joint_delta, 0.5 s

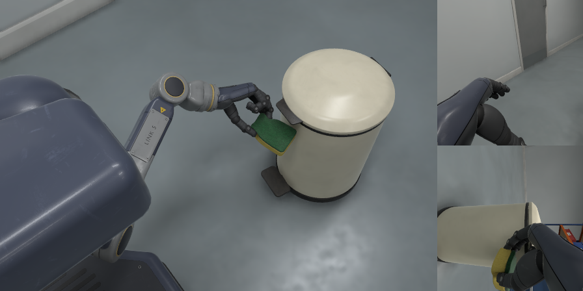R joints 2 12 58 92 -63 -66 12, 172 -611 312, -67 -24 -71, 22 -97 12, 36, tips 15 15 125, 24 66 126, 7 67 127, -10 41 65, -21 40 58. L joints -19 2 24 133 49 -90 -6, 358 45 489, 2 -58 -81, -84 43 -33, 96, tips 15 12 123, 21 -106 124, 4 -106 125, -13 -107 122, -28 -104 102. Torso joints 67. Camera -235 -241 1068, 46 -28 -84, -62 -78 -8

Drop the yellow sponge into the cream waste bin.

R573589492428375495530485t500508499i500496500m500496499r500500500l500500500
